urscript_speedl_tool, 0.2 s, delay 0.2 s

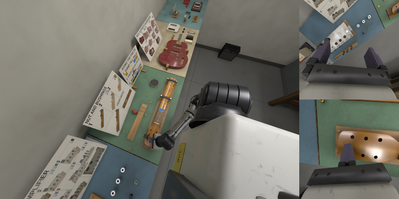R 16 823 39, -47 88 4, 11 1 99, 0. L -261 357 -361, -18 95 25, 93 8 36, 94. Base. Head -69 66. Camera 890, 0 91 41, 100 0 0

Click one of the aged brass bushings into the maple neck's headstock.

speedl(in_tool([0.126, -0.038, -0.037, 0.17, 0.08, -0.29]), a=5) # right
rq_move(174) # right
speedl(in_tool([0.000, 0.000, 0.000, 0.00, 0.00, 0.00]), a=5) # left
rq_move(0) # left
set_base([0.000, 0.000, 0.00])
set_head([0.00, 0.00])
